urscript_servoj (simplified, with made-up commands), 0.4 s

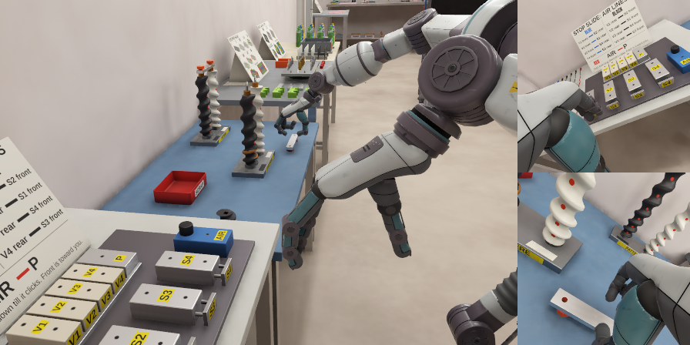R joints 53 90 -59 63 131 -26 -37, 534 -936 48, 0 -2 -100, 97 -23 1, 23, tips 24 28 133, 25 89 135, 9 54 93. L joints 81 87 -43 139 66 -75 54, 543 345 329, 0 0 -100, -100 0 0, 119, tips 22 14 152, 30 -130 154, 6 -130 154. Torso joints 422. Base. Camera 650 850 664, 2 -92 -40, -100 0 -4
right: servoj([0.9300, 1.5692, -1.0285, 1.0927, 2.2899, -0.4506, -0.6516])
right: rq_move(205)
right: set_thumb([0.024, 0.028, 0.133])
right: set_index([0.025, 0.089, 0.135])
right: set_middle([0.009, 0.054, 0.093])
left: servoj([1.4075, 1.5228, -0.7546, 2.4346, 1.1566, -1.3009, 0.9430])
left: rq_move(0)
left: set_thumb([0.022, 0.014, 0.152])
left: set_index([0.030, -0.130, 0.154])
left: set_middle([0.006, -0.130, 0.154])
set_torso([0.422])
set_base([0.000, 0.000, 0.0000])

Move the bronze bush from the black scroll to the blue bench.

right: servoj([0.9372, 1.6112, -1.0076, 1.1263, 2.2594, -0.4810, -0.6068])
right: rq_move(204)
right: set_thumb([0.024, 0.027, 0.133])
right: set_middle([0.009, 0.055, 0.093])
left: servoj([1.4079, 1.5209, -0.7544, 2.4344, 1.1559, -1.3028, 0.9433])
set_base([0.000, 0.000, 0.0001])
